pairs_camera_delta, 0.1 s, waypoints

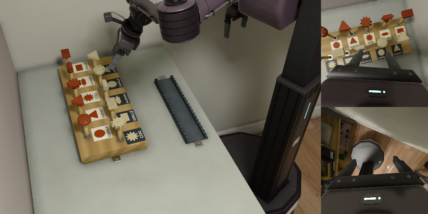R 323 -334 1689, 0 73 69, 71 -48 51, 110. L -163 -164 1339, -51 63 59, -1 -69 73, 69. Base. Camera 1788, 0 -72 -69

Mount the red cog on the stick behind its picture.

R: position x=-1 y=+0 z=+0 rotation rx=+0.0 ry=-0.1 rz=+0.1 | L: position x=+8 y=-3 z=+3 rotation rx=+0.1 ry=-0.4 rz=-0.4 | base forward=+0 left=+0 turn_left=+0.0
